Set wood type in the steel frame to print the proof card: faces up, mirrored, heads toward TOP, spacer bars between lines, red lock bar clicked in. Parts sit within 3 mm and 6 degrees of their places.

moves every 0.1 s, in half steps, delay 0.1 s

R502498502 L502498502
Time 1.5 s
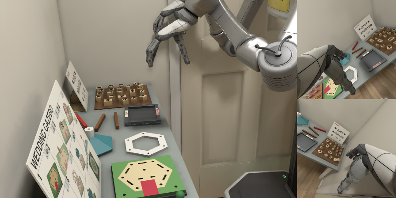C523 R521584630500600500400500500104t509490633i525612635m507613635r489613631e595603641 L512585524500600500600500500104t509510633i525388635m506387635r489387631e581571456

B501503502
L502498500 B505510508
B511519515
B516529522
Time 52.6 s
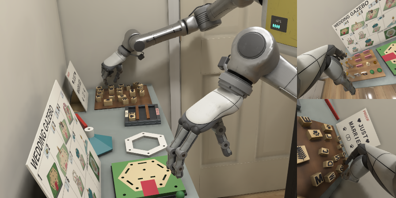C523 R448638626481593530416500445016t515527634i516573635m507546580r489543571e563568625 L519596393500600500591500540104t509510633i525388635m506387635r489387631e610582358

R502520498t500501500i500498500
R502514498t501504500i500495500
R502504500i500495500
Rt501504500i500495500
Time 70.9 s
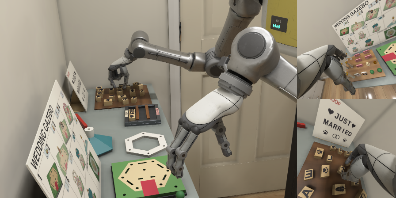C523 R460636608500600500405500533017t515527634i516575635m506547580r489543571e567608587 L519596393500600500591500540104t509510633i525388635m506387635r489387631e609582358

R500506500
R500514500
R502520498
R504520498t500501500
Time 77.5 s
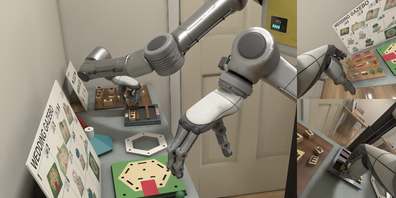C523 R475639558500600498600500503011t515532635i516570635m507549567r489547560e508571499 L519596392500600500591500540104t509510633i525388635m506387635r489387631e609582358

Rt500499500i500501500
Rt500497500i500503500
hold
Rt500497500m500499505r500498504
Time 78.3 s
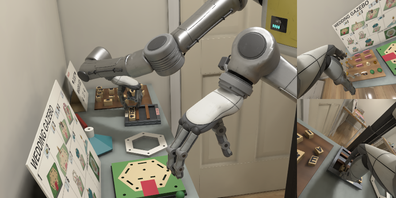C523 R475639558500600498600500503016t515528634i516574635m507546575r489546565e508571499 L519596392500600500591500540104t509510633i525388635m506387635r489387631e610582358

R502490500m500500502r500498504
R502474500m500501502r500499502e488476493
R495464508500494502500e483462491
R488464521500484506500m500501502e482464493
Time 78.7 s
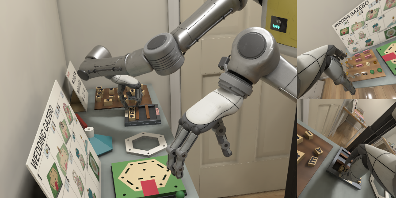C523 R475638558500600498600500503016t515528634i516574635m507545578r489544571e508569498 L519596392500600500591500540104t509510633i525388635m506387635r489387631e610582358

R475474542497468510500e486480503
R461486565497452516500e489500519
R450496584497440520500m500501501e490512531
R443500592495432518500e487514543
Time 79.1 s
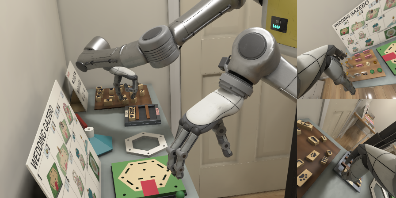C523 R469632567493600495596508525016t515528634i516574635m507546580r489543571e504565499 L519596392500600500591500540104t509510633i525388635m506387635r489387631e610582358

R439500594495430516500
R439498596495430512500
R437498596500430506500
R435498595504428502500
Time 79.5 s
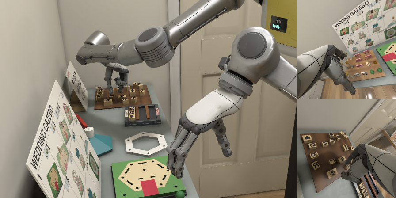C523 R456632586489598485571519568016t515528634i516574635m507547580r489543571e501567510 L519596392500600500591500540104t509510633i525388635m506387635r489387631e610582358

R435498591508428501500
R437498590514430501500
R439498586518432501500
R444498580520436501500
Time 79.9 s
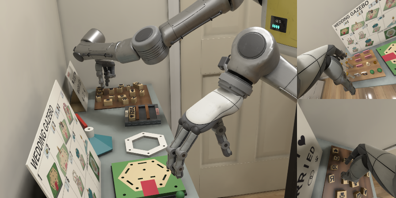C523 R442632606498599486526514595016t515528634i516574635m507547580r489543571e498570527 L519596393500600500591500540104t509510633i525388635m506387635r489387631e610582358

R455502567518446503500
R468510548514460505500
R482514527510476507500
R493514512506490504500
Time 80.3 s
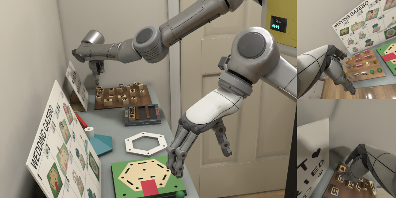C523 R432633621502600498487503599016t515528634i516574635m507547580r489543571e499573539 L519596393500600500591500540104t509510633i525388635m506387635r489387631e610582358

R500512504
R502508500
R504504498
hold
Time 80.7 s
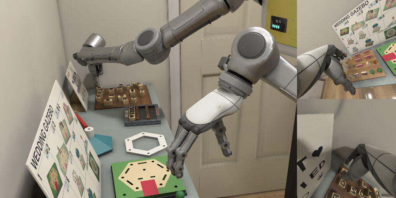C523 R431636623501600500483500599016t515528634i516574635m507547580r489543571e500575541 L519596393500600500591500540104t509510633i525388635m506387635r489387631e610582358

hold
R502498500
hold
hold
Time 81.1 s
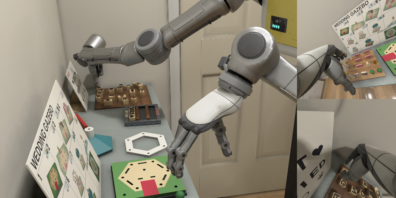C523 R431636623500600500483500599016t515528634i516574635m507547580r489543571e500575540 L519596393500600500591500540104t509510633i525388635m506387635r489387631e610582358

hold
hold
R504496498
hold
R502496498
R502496498
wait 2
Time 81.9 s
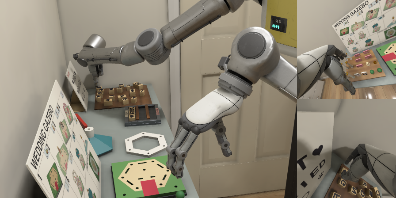C523 R431636622500600500483500599016t515528634i516574635m507547580r489543571e500575540 L519596393500600500591500540104t509510633i525388635m506387635r489387631e610582358

R508498503500510500500
R512502503500520500500
R510506503500516500500
R506510500
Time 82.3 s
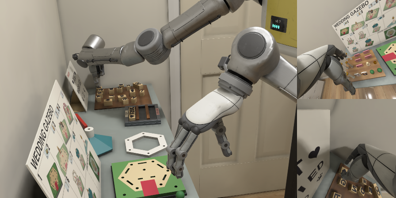C523 R432637623500600500490500600016t515528634i516574635m507547580r489543571e500575541 L519596393500600500591500540104t509510633i525388635m506387635r489387631e610582358

R504516498
R502518498
R502512500
R504506500500498502500
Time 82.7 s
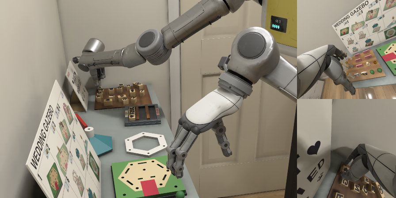C523 R432641623501600500493500600016t515528634i516574635m507547580r489543571e501576543 L519596393500600500591500540104t509510633i525388635m506387635r489387631e610582358

R506500500500494502500
R510498499500490500500
R512496499500486500500e499500484
R512496501500486500500
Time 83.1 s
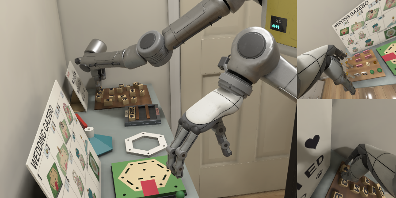C523 R433642623500600500487500599016t515528634i516574635m507547580r489543571e502578542 L519596393500600500591500540104t509510633i525388635m506387635r489387631e610582358

hold
hold
hold
Rt501502500i500498500
Rt501504500i500496500
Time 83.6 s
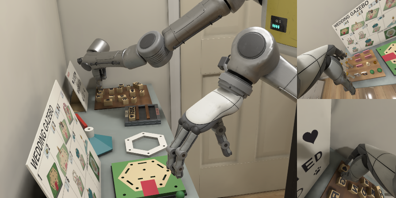C523 R434641623500600500482500598016t515528634i516574635m507547580r489543571e502577540 L519596393500600500591500540104t509510633i525388635m506387635r489387631e610582358

hold
Rt501503500i500496500
Rt501503500i500496500
Ri500498500
Ri500497499
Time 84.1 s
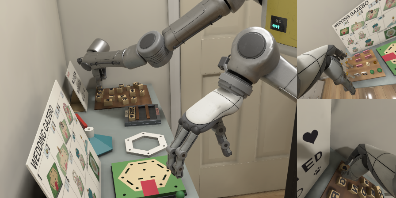C523 R434641623500600500482500598010t515532634i517570636m507547580r489543571e502577540 L519596393500600500591500540104t509510633i525388635m506387635r489387631e610582358

Rt500506498i501493498m500500497r500500498
Rt501510497i502489497r500500497
Rt500510497i501490497m500500496r500500497
Rt501511497i501490497m500500497r500500497
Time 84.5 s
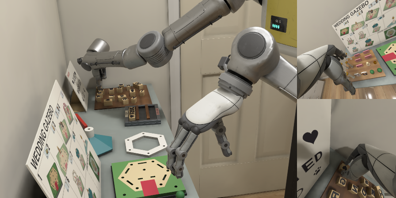C523 R434641623500600500482500598009t516533634i517568635m507547578r489544569e502577540 L519596393500600500591500540104t509510633i525388635m506387635r489387631e610582358

Rt500510497m500500497r500500497
Rt501510497m500500497r500500497
Rt501510497m500500497r500501497
Rt501510497m500500497r500501497
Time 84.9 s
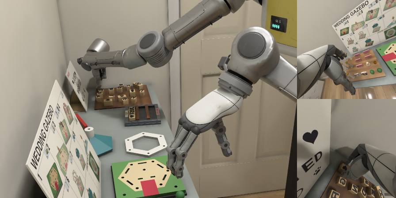C523 R434641623500600500482500598009t516533634i516568635m507547574r489544565e502577540 L519596393500600500591500540104t509510633i525388635m506387635r489387631e610582358

Rt500510497m500500497r500501497
Rt500510498m500500497
R504482500t500510498m500500497r500501498
R504454500t500510497m500501498
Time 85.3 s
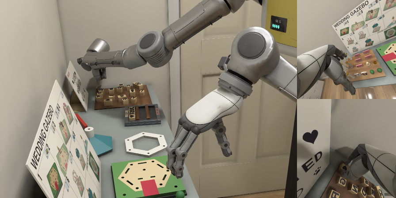C523 R434641623501600500482500598009t516533634i516568635m507548570r489545562e502577540 L519596393500600500591500540104t509510633i525388635m506387635r489387631e610582358

R507440492498504500500t500511497m500501498r500502499
R515446481494514500500t500510497
R529462464490530499500t500510497
R544482445484548499500t500510497
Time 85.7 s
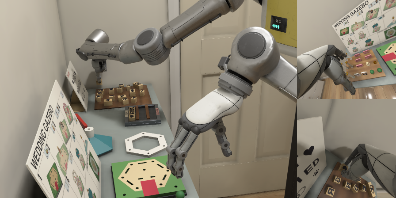C523 R436631620500600497490503599009t516533634i516568635m507549567r489547560e500574535 L519596393500600500591500540104t509510633i525388635m506387635r489387631e610582358

R555496430480562499500t500510497
R560498420480568500500t500510497e496480448
R564498419486570501500t500510497e500482440
R564498417490570501500t500510497e507486438
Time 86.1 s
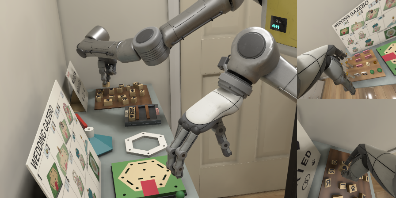C523 R447629605493599485534516593009t516533633i516568635m507549567r489547560e499571524 L519596393500600500591500540104t509510633i525388635m506387635r489387631e610582358

R565500415494572500500t500510497e513490439
R563500414498572496500t500510498e514490443
R563500414503570490500t500510498e514490447
R561498412505570484500t500510497
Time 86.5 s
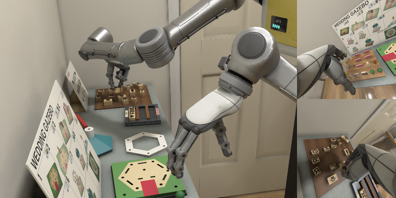C523 R460629587485598489576519562009t516533634i516568635m507549567r489547560e502568510 L519596392500600500591500540104t509510633i525388635m506387635r489387631e610582358

R558500416505568480500t500510497
R552500422506564478500t500510497e502482476
R545504437503554480500t500510497e491472485
R532508454501540484500t500510497e486468495
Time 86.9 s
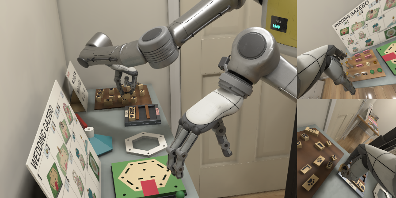C523 R472629569494600499598506520009t516533634i516568635m507549567r489547560e504565500 L519596392500600500591500540104t509510633i525388635m506387635r489387631e610582358

R520512473499524490500t500510497e486476503
R511514491498510494500t500510497e489486507
R504512498t500510497e493494508
R502508500t500510497
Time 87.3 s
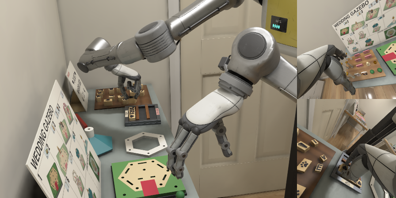C523 R475632564500600500600500505009t516533633i516568635m507549567r489547560e502560499 L519596392500600500591500540104t509510633i525388635m506387635r489387631e610582358

R502504500t500510498
Rt500510498
Rt500510497
Rt500510497
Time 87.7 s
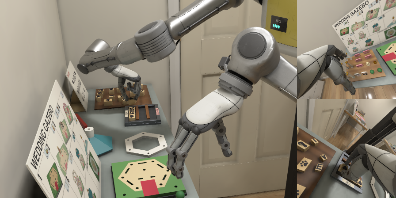C523 R475633564501600499600500505009t516533634i516568635m507549567r489547560e502560499 L519596392500600500591500540104t509510633i525388635m506387635r489387631e610582358

Rt500510497
Rt500510497
Rt500510497
Rt500510497
Rt500510497
R502500502t500510497
Rt500510497
Rt500510498
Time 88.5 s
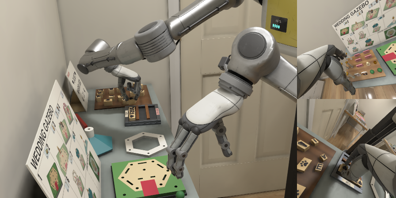C523 R475633564501600499600500505009t516533633i516568635m507549567r489547560e502560499 L519596392500600500591500540104t509510633i525388635m506387635r489387631e610582358

Rt499510498
Rt499510497
R502500500t499510497
R502508500496502502500t499510497
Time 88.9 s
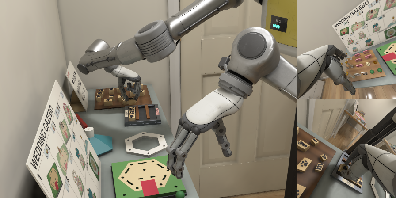C523 R475633564501600499600500505009t516533634i516568635m507549567r489547560e502560500 L519596392500600500591500540104t509510633i525388635m506387635r489387631e610582358

R502514502494504502500t499510497
R502516502t499510497
R502512500t499510497
R502508496t499510497
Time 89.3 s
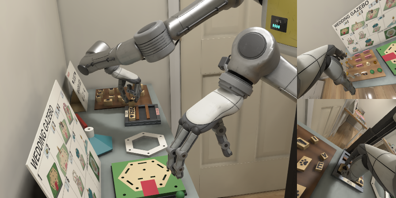C523 R475636564500600497600500504009t516533634i516568635m507549567r489547560e501561501 L519596392500600500591500540104t509510633i525388635m506387635r489387631e610582358

R502504494t499510497
R502506496t499510497
R502508500t499510497
R502508502t499510497
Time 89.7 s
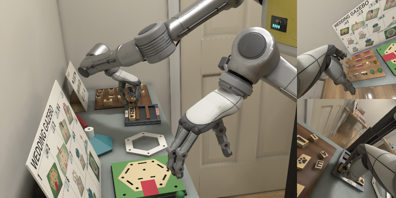C523 R475638563500600497600500503009t516533633i516568635m507549567r489547560e502562501 L519596392500600500591500540104t509510633i525388635m506387635r489387631e610582358

R502506502t499508498i501492498
Rt500503499i501497499
Rt500499500i500501500
hold
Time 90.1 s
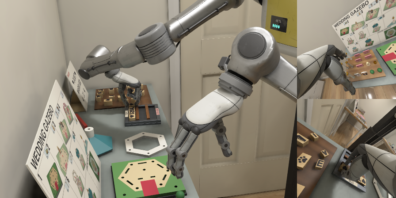C523 R475640564500600497600500503010t516533633i516568635m507549567r489547560e502563502 L519596392500600500591500540104t509510633i525388635m506387635r489387631e610582358

Rt500499500i500501500
Rt500499500i500501500
Rt500498500i500502500
hold
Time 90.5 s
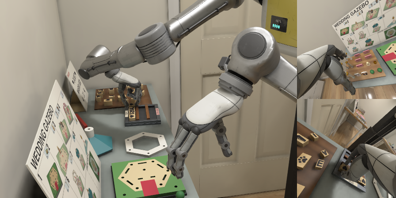C523 R475640564500600497600500503012t515531634i517570635m507549567r489547560e502563502 L519596392500600500591500540104t509510633i525388635m506387635r489387631e610582358

Rt500498500i500502500m500499505r500498504
Ri500502500m500498508r500499505
Rm499498508r500499506
Rt500499500m499500503r500499506
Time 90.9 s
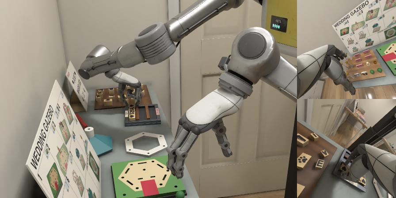C523 R475640564500600497600500503015t515529633i516573635m507547572r489545564e502563502 L519596392500600500591500540104t509510633i525388635m506387635r489387631e610582358

Rt500499501m500500502
R502496502m500500502r500498504
R502482502r500499502
R502468502500498500500m500500502
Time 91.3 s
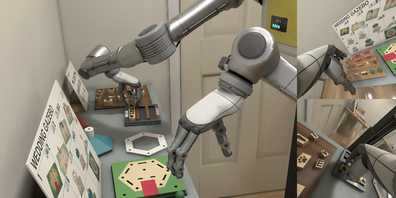C523 R475639564500600497600500504016t515528634i517574635m507546576r489544570e502563502 L519596392500600500591500540104t509510633i525388635m506387635r489387631e610582358

R501464514500488504500m500500502
R500468532499476508500
R498478560497456514500m500501502e502502498
R494492584497440518500e502512506
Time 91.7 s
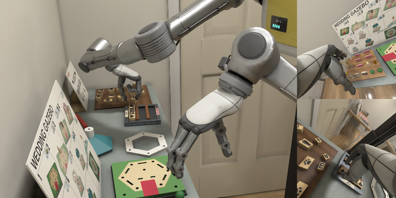C523 R475633567497600496599503513016t515528634i517574635m507546579r489543571e502561500 L519596392500600500591500540104t509510633i525388635m506387635r489387631e610582358

R493498600497430518500e501522518
R490500604497424514500e500526530
R490498606497422510500e497524538
R488498605502422504500e497526544
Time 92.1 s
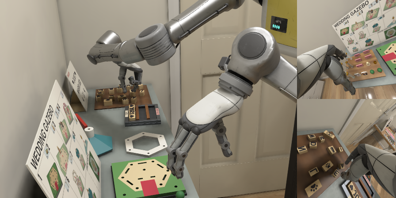C523 R473632584489599489584515552016t515528634i517574635m507547580r489543571e502564504 L519596392500600500591500540104t509510633i525388635m506387635r489387631e610582358

R488498603508422501500
R489498599514424499500
R489498593520428500500
R490500583522434500500
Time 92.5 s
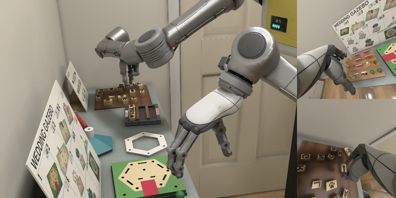C523 R470632608497599487535513593017t515528634i517574635m507547580r489543571e501570514 L519596392500600500591500540104t509510633i525388635m506387635r489387631e610582358

R495506566518450501500
R497512544514466503500e509520519
R498516522508482503500
R501516508
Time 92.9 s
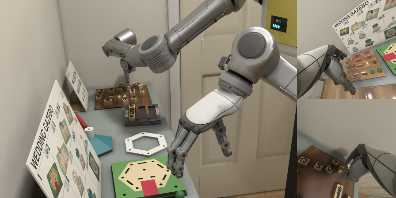C523 R469633622501600498500502600017t515528634i517574635m507547580r489543571e504576520 L519596393500600500591500540104t509510633i525388635m506387635r489387631e610582358

R504512502
R502506500
R502502498
R502500498
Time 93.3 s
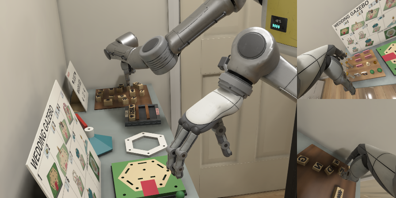C523 R468636624501600500495500600017t515528634i517574635m507547580r489543571e505578521 L519596392500600500591500540104t509510633i525388635m506387635r489387631e610582358

hold
hold
R502506498500498500500
R502514498
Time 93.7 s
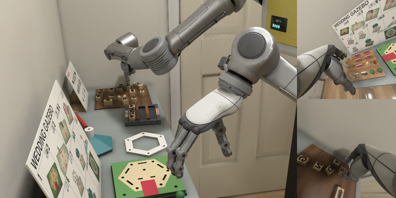C523 R468636624500600500495500600017t515528634i517574635m507547580r489543571e505578520 L519596392500600500591500540104t509510633i525388635m506387635r489387631e610582358

R502520498
R502522500t501502500
R502516500t501506500i500496500
R502506500
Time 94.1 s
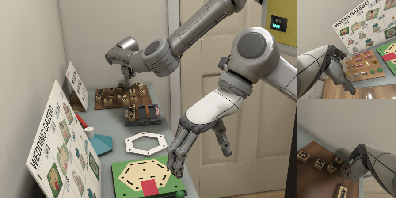C523 R468641624501600500494500600016t515528634i517574635m507547580r489543571e506580521 L519596392500600500591500540104t509510633i525388635m506387635r489387631e610582358

Rt501505500i500496500
Rt501505500i500496500
Rt500503499i500497499
Rt501507498i501493498m500500498r500500498
Rt501511496i502489496m500500496r500500497
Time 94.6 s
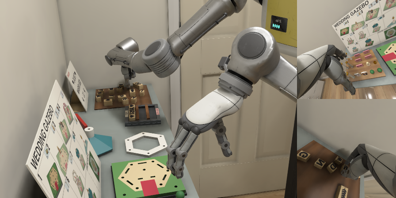C523 R468641624500600500494500600009t516534635i516571636m507547580r489543571e507581521 L519596392500600500591500540104t509510633i525388635m506387635r489387631e610582358

Rt501511496r500500497
R502494500t501511497m500500497r500500497
R502470500t501511497i501490498m500500497r500500497
R502444498t501511497m500500497r500500497
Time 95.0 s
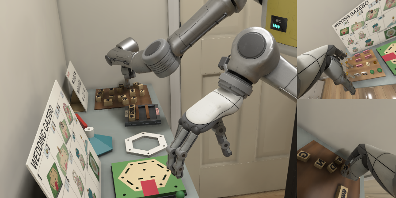C523 R468641624500600500494500600008t516534634i517569635m507547576r489544567e507580521 L519596393500600500591500540104t509510633i525388635m506387635r489387631e610582358

R507440486496510500500t501511497m500500497r500501497
R512454469492524499500t501510497i501489497m500500497r500501497
R518474445486544501500t501510497m500500497r500501497
R526490426480562502500t501510497m500500497
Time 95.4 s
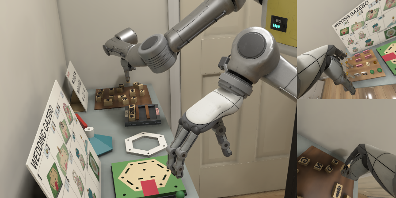C523 R469631621500600498502502600008t516534634i517570635m507547572r489544563e503575517 L519596393500600500591500540104t509510633i525388635m506387635r489387631e610582358

R531498412482572505500t500511497m500501497r500501498e491464455
R533500404486576503500t500511497e498466450
R533500402490578501500t500511497m500501499r500502499e506472448
R532500400496578498500t500510497e510476449
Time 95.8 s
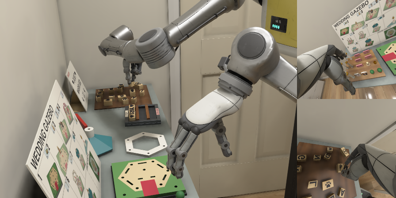C523 R474629602491599487550515585008t516534634i517570635m507548568r489546561e502568507 L519596392500600500591500540104t509510633i525388635m506387635r489387631e609582358

R532500398501578492500t500510497
R530500400505576488500t500510497
R527500406505572482500t500511497
R524502416503564480500t500511497
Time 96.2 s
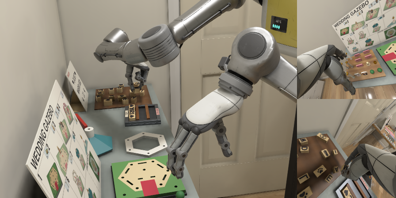C523 R480629581488599495589513545008t516534634i517570635m507548568r489547560e505563496 L519596392500600500591500540104t509510633i525388635m506387635r489387631e609582358

R519506437501550482500t500510497
R511512457499534486500t500510497e492488505
R508516479499520492500t500510497
R505514492t500510497 L502498502
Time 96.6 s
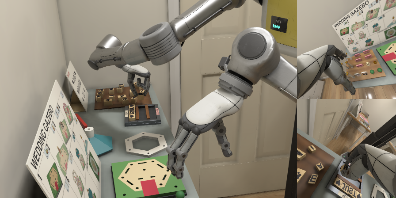C523 R484631567499600500600501509008t516534634i517570635m507548568r489547560e505561494 L519596392500600500591500540104t509510633i525388635m506387635r489387631e610582358

R504510500t500510497
R502506500498500500500t500510497
Rt500510497
Rt500510497
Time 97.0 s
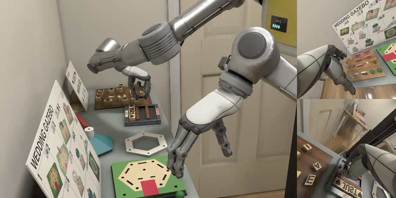C523 R485633565500600500600500505008t516534634i517570635m507548568r489547560e505561495 L519596392500600500591500540104t509510633i525388635m506387635r489387631e610582358

Rt500510497
Rt500510497
R502500502t500510497
R502502504498500502500t500510497
R502506504496500502500t500510497
R502510504t500510497
